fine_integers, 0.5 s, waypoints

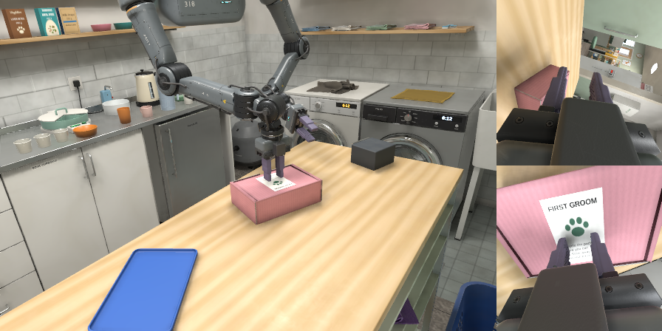R 470 -2 94, 0 0 -100, 1 -100 0, 34. L 377 216 157, 94 1 -34, 34 1 94, 36. Base. Camera 1306 -519 559, -81 42 -40, 48 88 -6
47021,-223,9436,-31406,-137,13,3411,37728,21603,15682,14545,14712,10257,3633,0,0,0

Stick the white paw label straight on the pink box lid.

43989,-256,8220,-31397,-143,81,3411,37635,21674,15729,14530,14719,10272,3633,3,1,0
